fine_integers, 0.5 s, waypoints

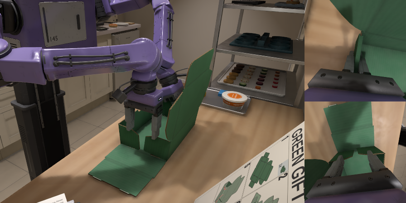R 568 -140 85, 0 0 -100, -100 -4 0, 72. L 588 106 30, 48 2 -88, 4 -100 0, 13. Base. Camera 868 -621 443, -45 79 -43, 86 51 4
56767,-13969,8550,-22595,21769,35,7185,58754,10581,3037,-30299,-604,-7759,1323,0,0,0

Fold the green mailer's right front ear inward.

56777,-13965,7328,-22591,21790,31,6096,58863,10506,3017,-30232,-632,-8030,984,-5,0,4
